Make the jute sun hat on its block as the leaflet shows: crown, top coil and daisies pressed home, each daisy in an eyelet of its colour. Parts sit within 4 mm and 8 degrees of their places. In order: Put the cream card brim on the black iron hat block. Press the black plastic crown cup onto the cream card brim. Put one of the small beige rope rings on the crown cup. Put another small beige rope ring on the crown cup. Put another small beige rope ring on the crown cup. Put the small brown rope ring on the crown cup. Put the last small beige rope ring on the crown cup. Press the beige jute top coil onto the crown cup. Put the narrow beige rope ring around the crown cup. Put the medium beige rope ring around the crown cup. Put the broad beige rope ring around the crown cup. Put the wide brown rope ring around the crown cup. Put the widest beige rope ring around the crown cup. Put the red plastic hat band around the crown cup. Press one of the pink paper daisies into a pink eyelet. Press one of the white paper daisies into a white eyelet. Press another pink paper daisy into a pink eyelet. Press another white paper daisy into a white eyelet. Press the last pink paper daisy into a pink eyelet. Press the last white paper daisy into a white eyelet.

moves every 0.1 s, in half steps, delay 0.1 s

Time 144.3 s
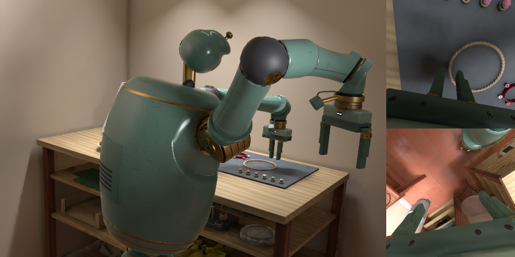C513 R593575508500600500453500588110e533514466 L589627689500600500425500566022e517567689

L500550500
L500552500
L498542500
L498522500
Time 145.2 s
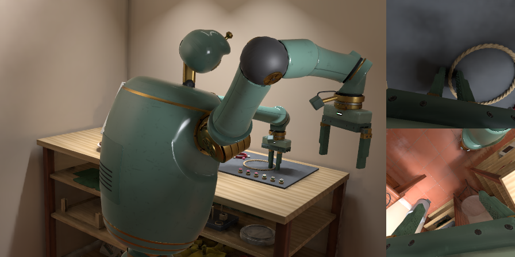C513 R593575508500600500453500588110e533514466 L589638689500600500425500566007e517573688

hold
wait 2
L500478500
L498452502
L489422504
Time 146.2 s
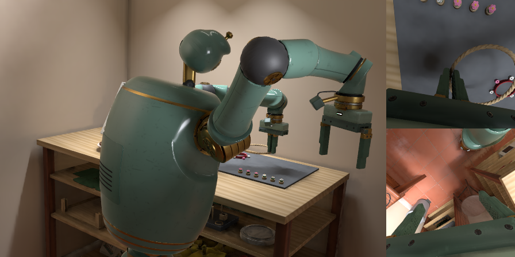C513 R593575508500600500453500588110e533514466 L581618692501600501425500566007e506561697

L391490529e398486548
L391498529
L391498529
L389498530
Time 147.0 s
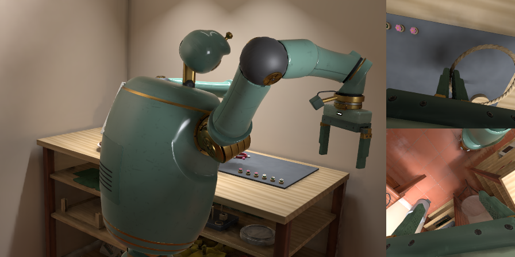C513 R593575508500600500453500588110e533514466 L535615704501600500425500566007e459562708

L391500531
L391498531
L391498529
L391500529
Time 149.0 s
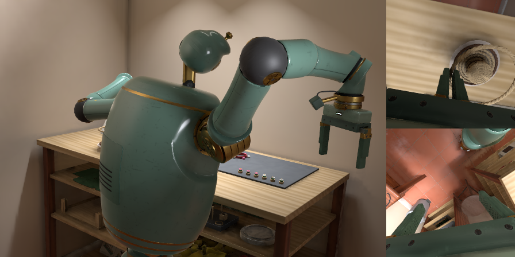C513 R593575508500600500453500588110e533514466 L426619734500600500425500566007e400582669

hold
hold
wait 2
L498500498
hold
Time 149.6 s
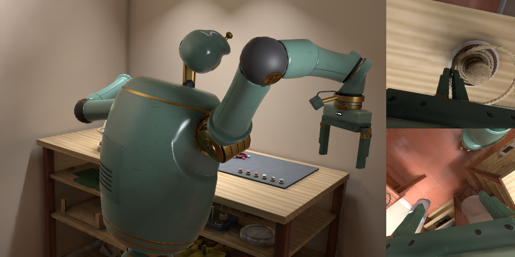C513 R593575508500600500453500588110e533514466 L426619734500600500425500566007e400582669

hold
hold
L500512500
L500526498
L500544498
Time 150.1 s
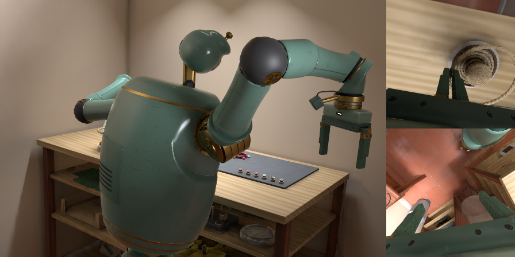C513 R593575508500600500453500588110e533514466 L426621734500600500425500566007e400584669

L500554500e508542491
L500548500
L500536500
L498520500
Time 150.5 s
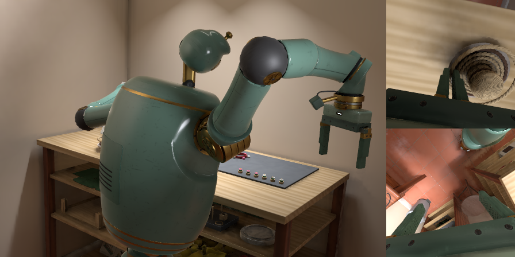C513 R593575508500600500453500588110e533514466 L426631734500600500425500566007e401591667

hold
L500500500
hold
L500498500500500500514
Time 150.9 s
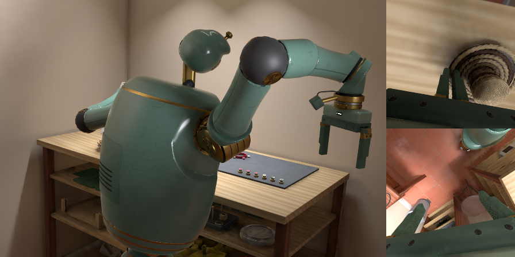C513 R593575508500600500453500588110e533514466 L426633734500600500425500566007e401591667

L500498500500500500507
hold
hold
L500496500
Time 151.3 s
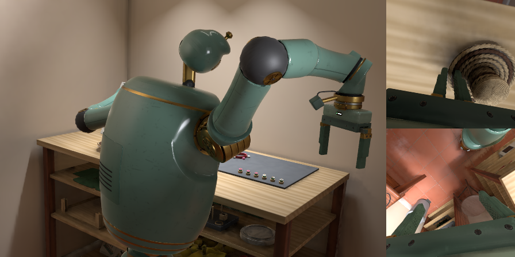C513 R593575508500600500453500588110e533514466 L426633734500600500425500566014e401591667

L500482500
L500464498e495482503
L500448498e493470505
L504442499e494464509
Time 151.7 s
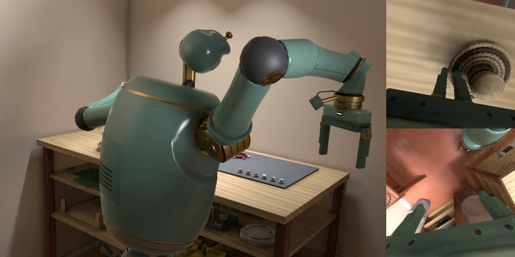C513 R593575508500600500453500588110e533514466 L426627734500600500425500566014e400587668

L537446499
L573456499500500500540
L596474497500500500540e517464538
L604490497500498500540e527478544
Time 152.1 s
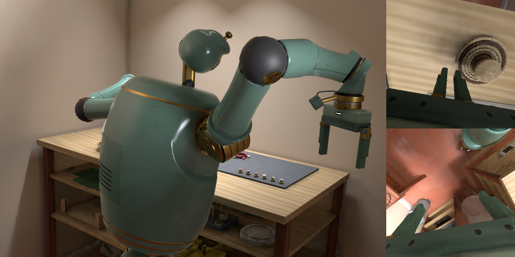C513 R593575508500600500453500588110e533514466 L436617734500600500425499566038e402578674

L606498497500498500527e536484549
L606500497e540486550
L608500498
L608500498498498498500
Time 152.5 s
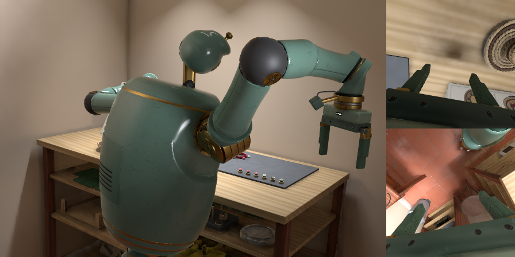C513 R593575508500600500453500588110e533514467 L460616733499600500424499565080e411574685

L606500497
L606500497
L608498498
L608498498
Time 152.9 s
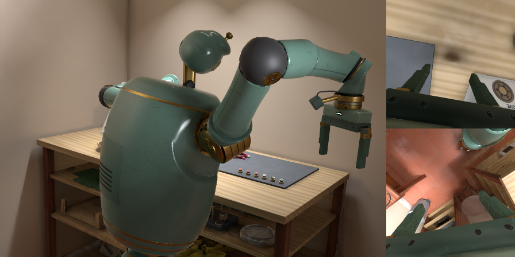C513 R593575508500600500453500588110e533514466 L483616733499600499423500564080e424569696

L606498497502498498500
L606500499
L608500500e589482535
L608498500e595476528
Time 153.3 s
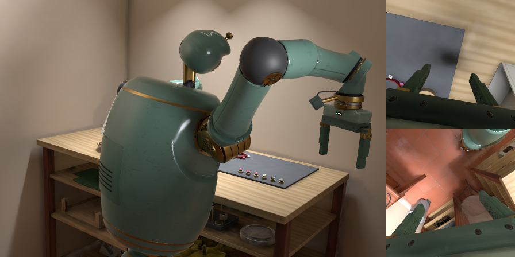C513 R593575508500600500453500588110e533514466 L507616732499600500423500563080e443566705

L608496500500498498500
L606498499
L608500500
L608502500502498498500
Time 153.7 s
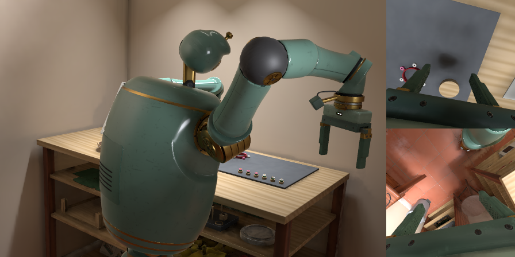C513 R593575508500600500453500588110e533514466 L530616732499600499422500563080e465562708

L606510499
L600520498
L580540498
L555552502
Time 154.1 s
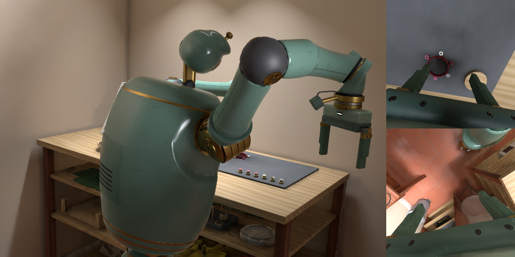C513 R593575508500600500453500588110e533514466 L552620731499600499422500562080e487564705

L526538503
hold
hold
hold
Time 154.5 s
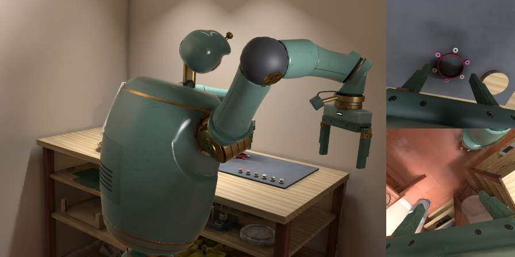C513 R593575508500600500453500588110e533514466 L558627731500600500422500562080e491566704

hold
hold
L500498502
hold
L500498502
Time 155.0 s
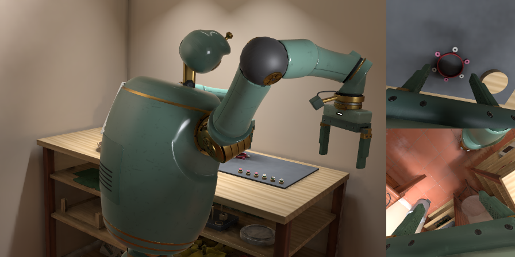C513 R593575508500600500453500588110e533514466 L558626731500600500422500562080e491566704

hold
hold
hold
L500526500500504500500
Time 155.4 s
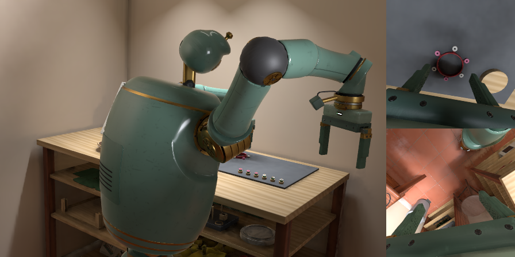C513 R593575508500600500453500588110e533514466 L558626732500600500422500562080e491566704

L500550500500508500500
L498554498
L498540500
L498522500
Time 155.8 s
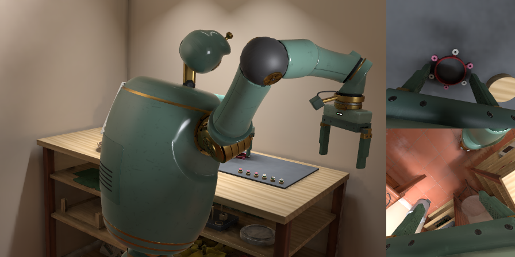C513 R593575508500600500453500588110e533514466 L558637732500600500424500565080e492571704

hold
hold
L500498500500500500460
L500498500500500500460
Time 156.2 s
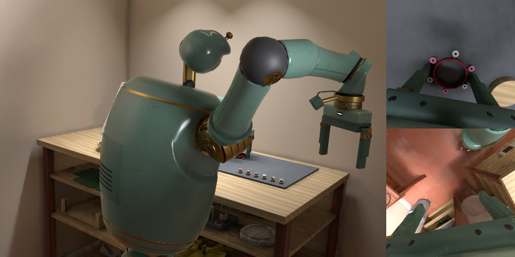C513 R593575508500600500453500588110e533514466 L558638732500600500424500565078e492571703

L498498500500500500460
L498498500500500500490
L500498500500500500490
L500500500500500500490
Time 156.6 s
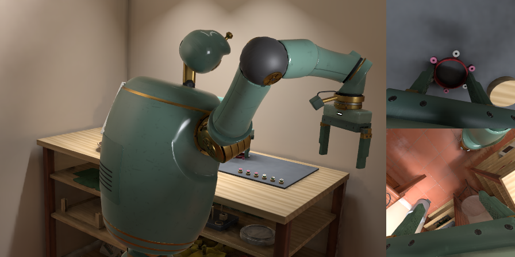C513 R593575508500600500453500588110e533514466 L558637732500600500424500565064e492571703

hold
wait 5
L498500498
hold
hold
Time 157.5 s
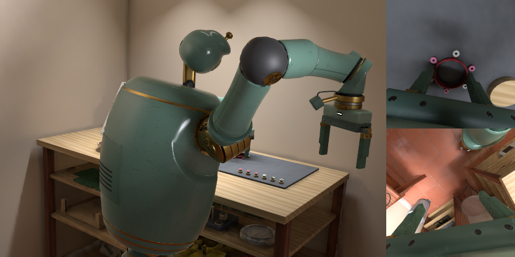C513 R593575508500600500453500588110e533514466 L558638731500600500424500565064e492571704

hold
L500478500
L498454500
L488424500e482458507
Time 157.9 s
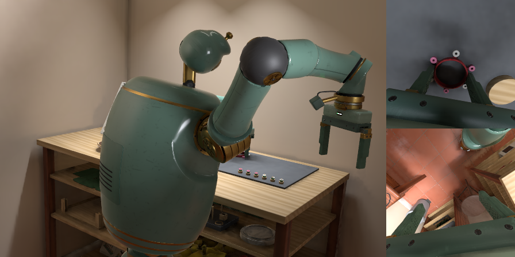C513 R593575508500600500453500588110e533514466 L557633732500600500424500565064e491569704

L471408501
L442420506
L415446509
L396472511
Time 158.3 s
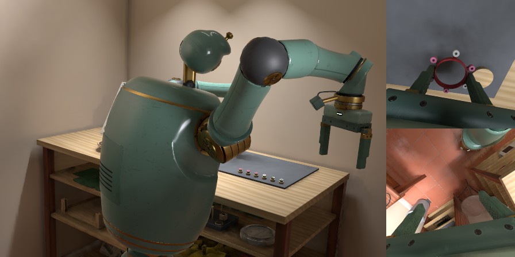C513 R593575508500600500453500588110e533514466 L546617732500600501424500565064e478562707

L388488510
L386496510
L386500510
L388500510
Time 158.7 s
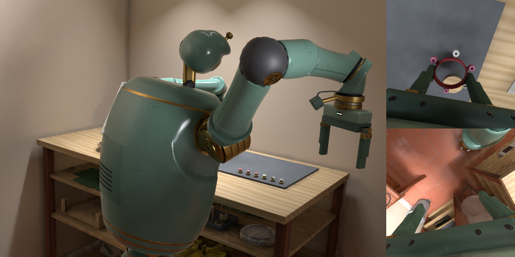C513 R593575508500600500453500588110e533514466 L522616735500600501424500565064e455563707

L388500512
L386500511
L386498511
L388498512
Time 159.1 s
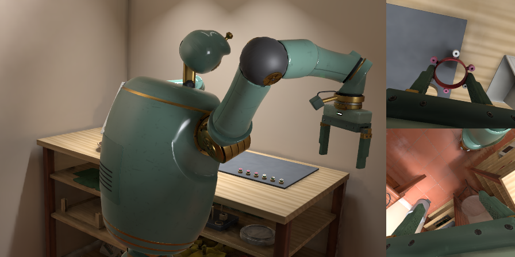C513 R593575508500600500453500588110e533514466 L498616737500600500424500565064e435567702

L388500510
L386500510e428520460
L386498511e435524457
L388498512e443524457
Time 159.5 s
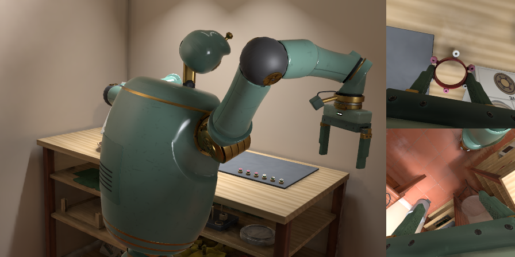C513 R593575508500600500453500588110e533514466 L474616739500600500424500565064e419571693

L388500510e448520454
L388500510e455518457
L388498512e463520461
L390498512
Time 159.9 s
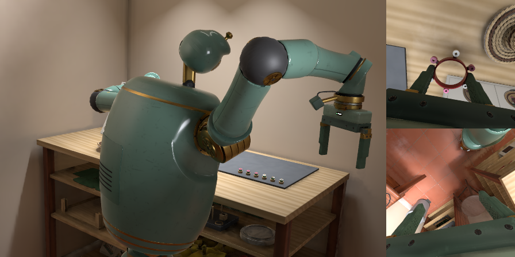C513 R593575508500600500453500588110e533514466 L450616742500600500424500565064e409576683

L388500510
L388500510e478512474
L388500512e484518475
L394506511e489520484
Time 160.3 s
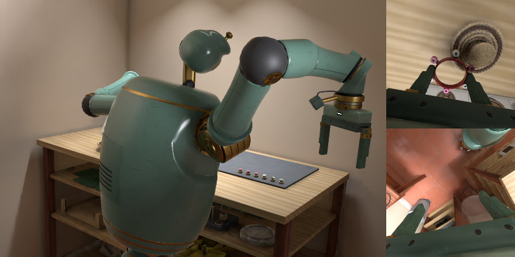C513 R593575508500600500453500588110e533514466 L426616744501600500424501565064e404579677

L407514509e496520487
L442516506e499518492
L479512502
L498506502
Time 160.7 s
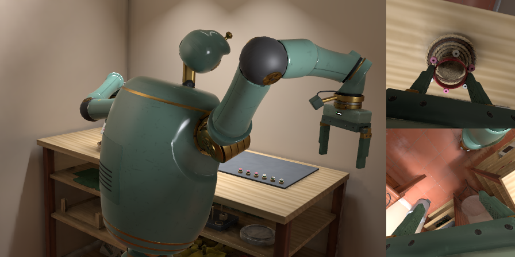C513 R593574508500600500453500588110e533514466 L413619745500600500424500565064e404582675

hold
hold
hold
L500504500
L502512500
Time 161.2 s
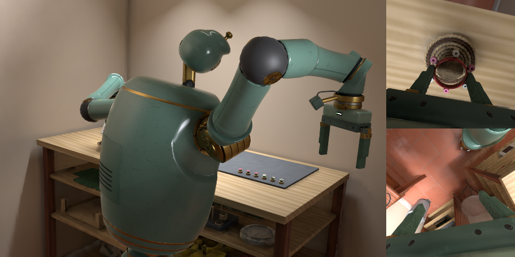C513 R593575508500600500453500588110e533514466 L413620745500600500424500565064e404582675

L500518500
L500524500
L500534500
L500540500
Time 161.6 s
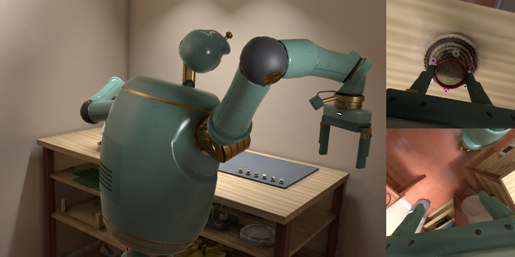C513 R593575508500600500453500588110e533514466 L413625745500600499424500565064e404585675

L498542500e505532493
L500534500
L500518500
hold
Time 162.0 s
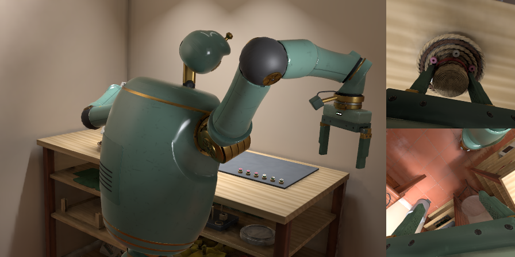C513 R593575508500600500453500588110e533514467 L413632745500600500424500565064e405590674

hold
hold
L500500500500500500514
L498500498500500500511
hold
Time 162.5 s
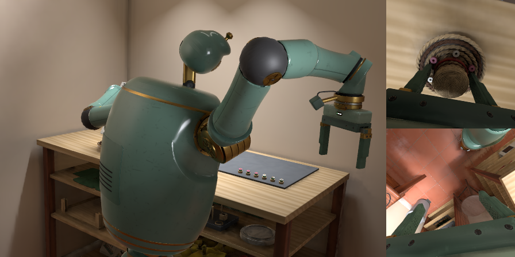C513 R593575508500600500453500588110e533514466 L413632745500600500424500565075e405590674

L500500500
L500490500
L500474500
L500456500
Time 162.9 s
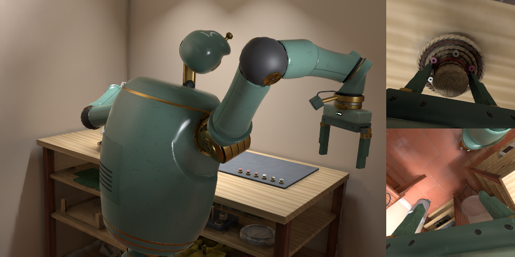C513 R593575508500600500453500588110e533514466 L413630745500600500424500565075e405588674

L500444500
L518444491e493468505
L549450475e487474494
L574464461500500500460e486474487
